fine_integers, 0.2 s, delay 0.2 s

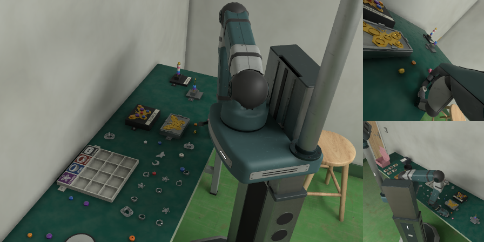R 2 -365 -4, -1 -6 -100, -20 -98 6, 3, tips 18 32 106, 18 57 108, 7 43 72. Base. Camera 540 905 1083, -24 -76 -60, -96 26 6
204,-36458,-372,30702,-3055,-88,269,1775,3221,10603,1848,5666,10795,651,4314,7183,0,0,0

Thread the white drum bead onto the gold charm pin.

130,-36681,2079,30701,-3043,-74,51,1820,3359,10539,1866,5466,10721,644,4306,7169,0,0,-6
